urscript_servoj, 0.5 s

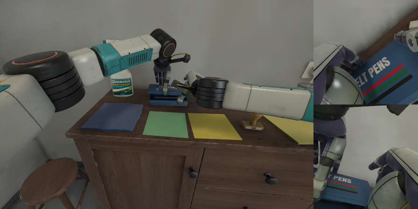R joints 108 38 -95 107 16 -62 111, 730 -51 90, 61 33 -72, 79 -25 56, 65, tips 15 -10 122, 16 103 119, 6 37 88, -9 31 81, -19 33 73. L joints 113 12 -87 57 68 -73 48, 781 20 71, 0 0 -100, -100 0 0, 90, tips 15 6 122, 21 -99 120, 4 -98 123, -12 -98 120, -28 -93 102. Torso joints 170. Camera 208 8 298, 87 8 -48, 9 -100 0
servoj([1.8928, 0.6671, -1.6505, 1.8653, 0.2786, -1.0827, 1.9459]) # right
rq_move(76) # right
set_thumb([0.015, -0.010, 0.122]) # right
set_index([0.016, 0.103, 0.119]) # right
set_middle([0.006, 0.037, 0.088]) # right
set_ring([-0.009, 0.031, 0.081]) # right
set_little([-0.019, 0.033, 0.073]) # right
servoj([1.9762, 0.2073, -1.5156, 0.9915, 1.1802, -1.2688, 0.8297]) # left
rq_move(8) # left
set_thumb([0.015, 0.006, 0.122]) # left
set_index([0.021, -0.099, 0.120]) # left
set_middle([0.004, -0.098, 0.123]) # left
set_ring([-0.012, -0.098, 0.120]) # left
set_little([-0.028, -0.093, 0.102]) # left
set_torso([0.170])

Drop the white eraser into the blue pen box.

servoj([2.0076, 0.6801, -1.7272, 1.7622, 0.4841, -0.9161, 1.6208]) # right
rq_move(104) # right
set_thumb([0.015, -0.002, 0.122]) # right
set_index([0.016, 0.099, 0.120]) # right
set_middle([0.006, 0.036, 0.087]) # right
set_ring([-0.009, 0.031, 0.078]) # right
set_little([-0.018, 0.033, 0.071]) # right
servoj([1.9919, 0.4872, -1.5077, 1.3261, 1.1911, -1.3127, 0.8749]) # left
rq_move(48) # left
set_thumb([0.015, -0.018, 0.123]) # left
set_index([0.020, -0.090, 0.122]) # left
set_middle([0.005, -0.087, 0.123]) # left
set_ring([-0.012, -0.096, 0.120]) # left
set_little([-0.028, -0.093, 0.103]) # left
